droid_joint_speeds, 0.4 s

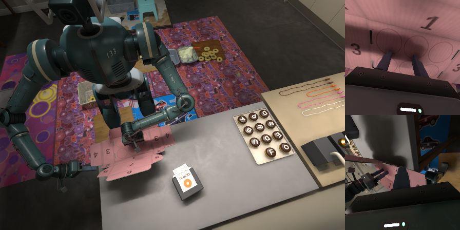R joints 39 53 -61 85 111 -61 5, 434 -199 49, -4 72 -69, 2 -69 -72, 0. L joints 58 22 -95 103 57 -81 86, 342 37 15, 0 0 -100, 2 -100 0, 53. Torso joints 422. Base. Camera 703 184 946, -47 9 -88, 23 97 -2

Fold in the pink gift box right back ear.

[0.10, -0.31, -0.12, -0.13, -0.28, 0.11, 0.26, 0.99, 0.00, 0.00, 0.00, 0.00, 0.00, 0.00, 0.00, 0.51, -0.001, 0.000, 0.000, 0.000]
